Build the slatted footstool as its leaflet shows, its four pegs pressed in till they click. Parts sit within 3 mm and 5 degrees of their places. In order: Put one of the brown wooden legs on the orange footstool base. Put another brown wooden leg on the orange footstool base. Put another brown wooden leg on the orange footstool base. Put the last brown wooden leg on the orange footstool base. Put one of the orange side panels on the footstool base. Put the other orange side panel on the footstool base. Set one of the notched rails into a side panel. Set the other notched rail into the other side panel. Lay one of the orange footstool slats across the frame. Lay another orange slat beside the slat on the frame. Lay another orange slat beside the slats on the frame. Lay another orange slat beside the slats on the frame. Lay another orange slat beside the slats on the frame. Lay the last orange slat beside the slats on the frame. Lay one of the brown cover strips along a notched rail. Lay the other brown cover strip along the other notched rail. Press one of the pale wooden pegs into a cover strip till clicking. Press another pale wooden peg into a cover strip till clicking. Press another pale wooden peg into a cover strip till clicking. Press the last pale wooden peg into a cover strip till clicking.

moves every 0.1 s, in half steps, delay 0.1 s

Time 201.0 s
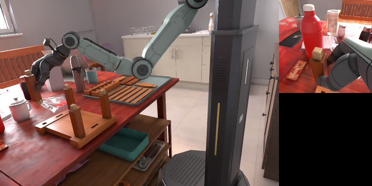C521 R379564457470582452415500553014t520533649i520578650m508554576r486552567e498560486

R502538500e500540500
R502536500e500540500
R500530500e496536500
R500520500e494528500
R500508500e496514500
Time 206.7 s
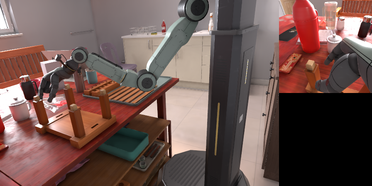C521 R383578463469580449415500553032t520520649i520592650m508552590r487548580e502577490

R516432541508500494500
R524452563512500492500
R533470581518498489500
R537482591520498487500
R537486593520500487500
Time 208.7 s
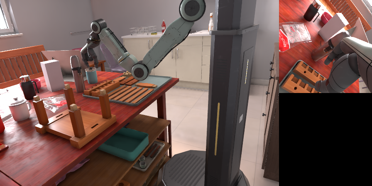C521 R421567557508599513415501553034t520519649i520592650m508552590r487548580e500573520

R535540587520500489500
R535542585520500489500
R535544583520500489500
R533548583518500489500
R533548583518500489500
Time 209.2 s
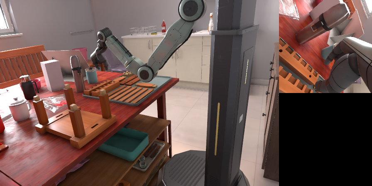C521 R432578582519594530415500553034t520519649i520592650m508552590r487548580e508578525

R533550583520500489500
R533552581520500489500
R531556575518500491500
R526562567516500493500
R520566545510500494500
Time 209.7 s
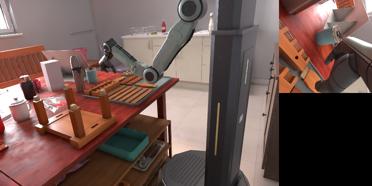C521 R441592606528585545415500553034t520519649i520592650m508552590r487548580e517582529

R509562520506500498500
R500546504
R498520498
hold
hold
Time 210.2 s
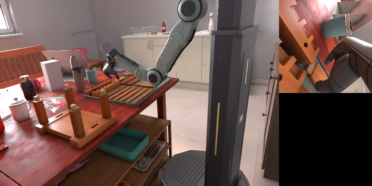C521 R444606613531582549415500553034t520519649i520592650m508552590r487548580e521585528

hold
R502514498500498500500
R504528496
R504530498
R502524500
R500516500
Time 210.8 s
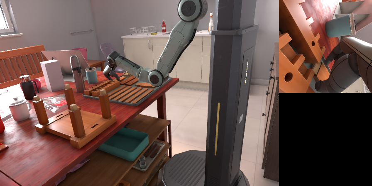C521 R444610612530582549415500553034t520519649i520592650m508552590r487548580e523586526

R500510500t500504500i500497500
R498504500t500507500i500494500
R498502502i500494500
R498500502t500502499i500498499
Rt501509498i501491498m500500498r500500499
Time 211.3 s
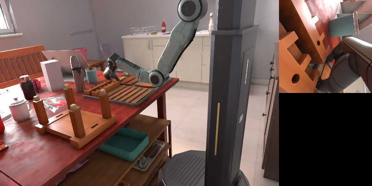C521 R444613612530582549415500553029t519523649i520590651m508552590r487548580e523587526

Rt501518496i502483496m500499496r500500496
Rt502523495i503478495
Rm500500496r500500496
Rm500500496r500500497
Rm500500496r500500497
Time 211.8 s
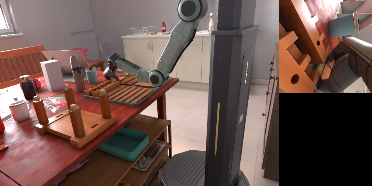C521 R444613612530582549415500553027t520524648i520588650m508552584r487548575e523586526

Rm500500496r500501497
hold
R500498500m500500496r500501497
R500490500
R500478500m500501497r500501497
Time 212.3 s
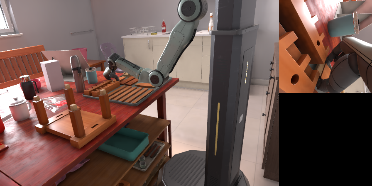C521 R444612612530582549415500553027t520524648i520588650m508552578r487550570e523586526

R500460500
R498444498
R496426490498502502500m500501499r500502499
R491418476496506508500
R482422451495512518500
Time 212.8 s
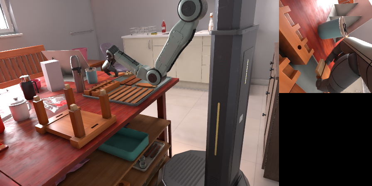C521 R443595610528583548416497554027t520524648i520588650m508554576r486552567e519584528

R473434427493518524500
R469440417493520526500
R469442415493520528500
R471444415493520528500
R471444415493522528500
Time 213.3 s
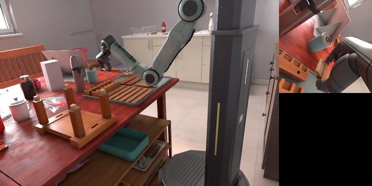C521 R435580590514591539428483567028t520524648i520588650m508554576r486552567e515583523

R469444415491522528500
R469446415491520528500
R471448415493520528500
R471448415493520528500
R471450415491520530500
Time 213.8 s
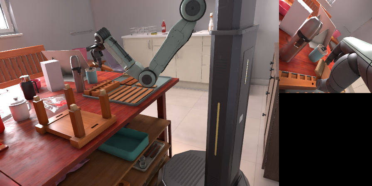C521 R426565566494595531450470581028t520524648i520588650m508554576r486552567e508581513

R471452415491520530500
R471454415493520528500
R469456415493520528500
R471460413491520528500
R471460413491520528500
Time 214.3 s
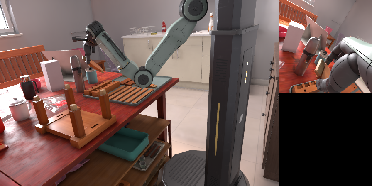C521 R417552542472592527476466591028t520524648i520588650m508554576r486552567e501577501

R471462415493518528500
R471462415493518528500
R471464415493520528500
R471468413493520528500
R471468413491520530500
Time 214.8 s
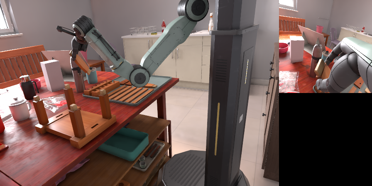C521 R408542517452583528504470595028t520524648i520588650m508554576r486552567e494570486

R471468415491520530500
R471470415493518528500
R471472413493518528500
R469474413491520530500
R469476413491520530500
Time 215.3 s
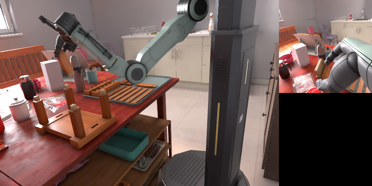C521 R399533493436570533529482594028t520524648i520588650m508554576r486552567e490560470

R471478415493518528500
R473482419493516528500
R478508435493514522500
R484538455495512514500
R491570478496508506500
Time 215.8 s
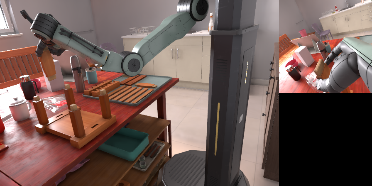C521 R392531472427555541548497588027t520524648i520588650m508554576r486552567e486547456

R496594492496504500500
R498604500496502498500
R500604500496502498500
R502604500498504496500
R500600500498504496500
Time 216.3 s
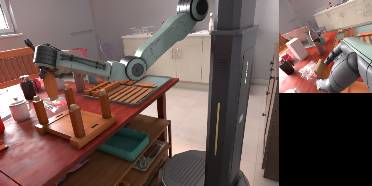C521 R391558470429556543552500586027t520524648i520588650m508554576r486552567e490552457

R500576500
R502548500498502498500
R502524500
hold
hold
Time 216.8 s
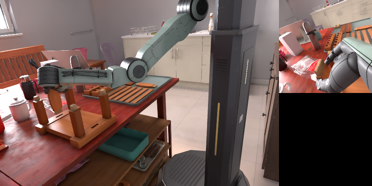C521 R391573470431557544554500584027t519524648i520588650m508554576r486552567e491555458

hold
hold
R496502494504498496500
R494506488508498494500
R494510488510500494500
R496512492508500496500
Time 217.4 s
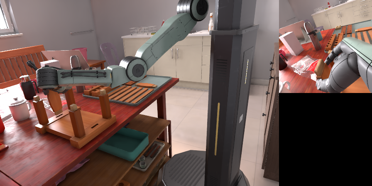C521 R390574469432558545553496585027t519524648i520588650m508554576r486552567e490552457

R498510496504500498500
R500506498
R500504498498500500500
R500502498494500502500
R504502506490500506500
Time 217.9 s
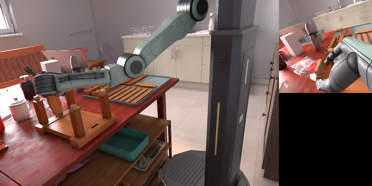C521 R389577468433558547553492584027t519524648i520588650m508554576r486552567e488549455

R509502516488500508500
R509504516490500506500
R506506510494500504500
R504506504
R502506502
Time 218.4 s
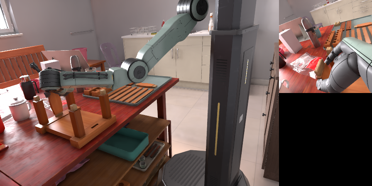C521 R391578470430558542553502585027t519524648i520588650m508554576r486552567e492556459

R500504500
R500506500
R500510500
R502512500
R502510500
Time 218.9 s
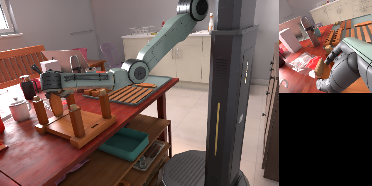C521 R391580470430558543553502585027t519524648i520588650m508554576r486552567e492557459

R500506500
R500504500
hold
hold
Rt502516497i502484497
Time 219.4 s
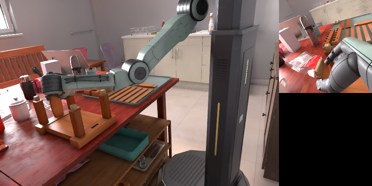C521 R391582470430558543553502585028t519524648i520588650m508554576r486552567e492557459

Rt501505499i501494499
Rt500499500i500501500
hold
Ri500501500
Rt500499500
Rt500497500i500502500
Rt500496500i500503500
Rt500498500
Rt500498500i500501500m500499504r500498503
Rt500499500m500499507r500497507
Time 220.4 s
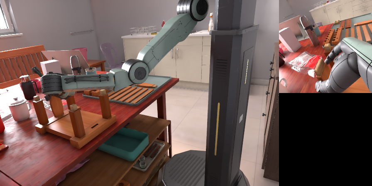C521 R391582470430558543553502585035t519519648i520593650m508554576r487552567e492557459

Rm500501508r500497508
Rm500500507r500498507
Rm500500506r500499505
Rm500499505r500500504
hold
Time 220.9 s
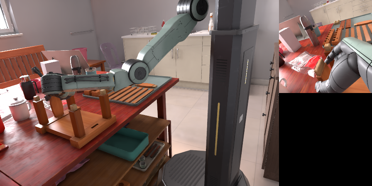C521 R391582470430558543553502585035t519519648i520593650m508553587r487548578e492557459

R506494498
R512490494
R522484487
R525478485
R522482487
